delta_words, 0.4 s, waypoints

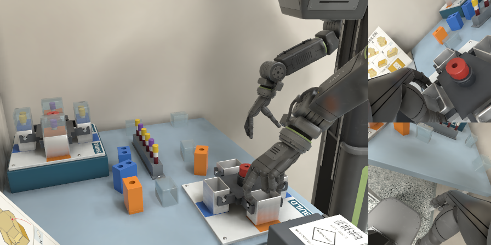R 272 449 1082, 38 90 -22, -92 39 0, 81, tips 13 -10 103, 18 89 104, 3 90 105, -11 90 102, -24 88 86. L 166 398 615, 1 100 -1, 93 0 37, 52, tips 13 -6 105, 20 -71 105, 5 -71 105, -8 -36 47, -18 -35 43. Base. Camera 1287, 0 36 93, 100 0 0

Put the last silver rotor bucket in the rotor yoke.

R left 1 away 1 tipaway 0t500500500 L up 3 open 2t500502500i500499501m500498500r500501501l501501500 B500500500
